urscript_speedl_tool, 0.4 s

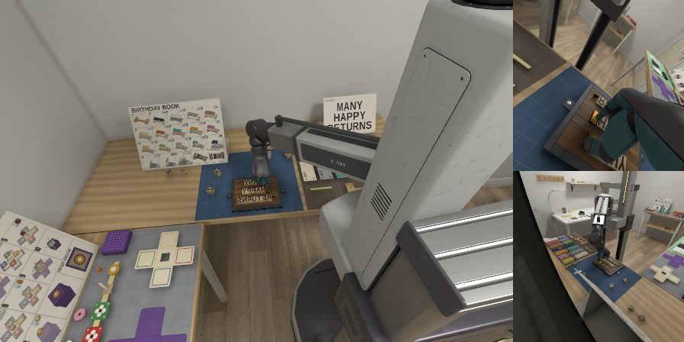R -25 800 702, 2 99 13, 4 13 -99, 17, tips 15 23 122, 15 74 123, 6 36 87, -9 31 78, -18 32 70. Base. Camera 848, -6 72 69, 100 8 0

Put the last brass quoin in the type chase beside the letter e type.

speedl(in_tool([0.042, -0.107, -0.060, -0.06, 0.09, 0.76]), a=5)
rq_move(198)
set_thumb([0.000, -0.005, 0.000])
set_index([0.000, -0.005, 0.001])
set_middle([0.000, 0.000, 0.000])
set_ring([0.000, 0.000, 0.000])
set_little([0.000, 0.000, 0.000])
set_base([0.000, 0.000, 0.000])
